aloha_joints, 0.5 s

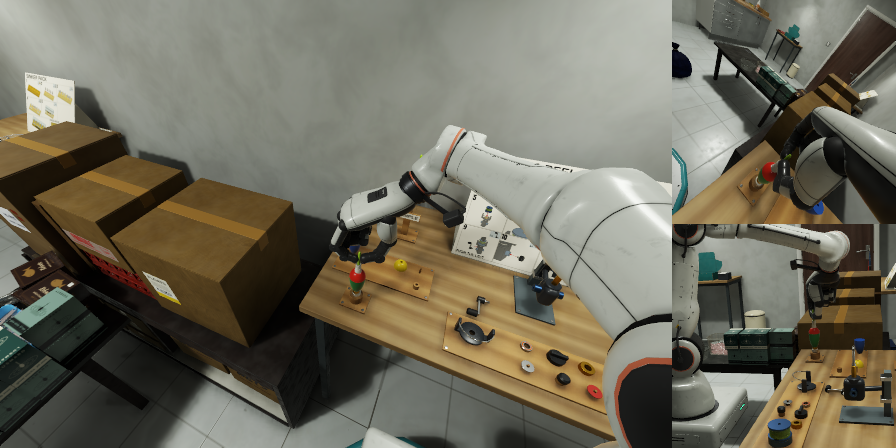R joints -21 3 104 14 94 -125, 409 298 147, -9 5 -100, -30 95 7, 0, tips 24 55 154, 27 77 156, 9 64 89, -15 61 80, -31 59 72. Torso joints 332. Camera 19 190 607, 70 29 -66, 39 -92 0
[-0.364, 0.048, 1.811, 0.250, 1.639, -2.173, 0.00, 0.024, 0.055, 0.154, 0.027, 0.077, 0.156, 0.009, 0.064, 0.089, -0.015, 0.061, 0.080, -0.031, 0.059, 0.072, 0.332]

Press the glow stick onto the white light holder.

[-0.363, 0.042, 1.777, 0.229, 1.678, -2.163, 0.00, 0.024, 0.049, 0.154, 0.026, 0.083, 0.156, 0.009, 0.063, 0.091, -0.015, 0.060, 0.081, -0.031, 0.058, 0.073, 0.333]
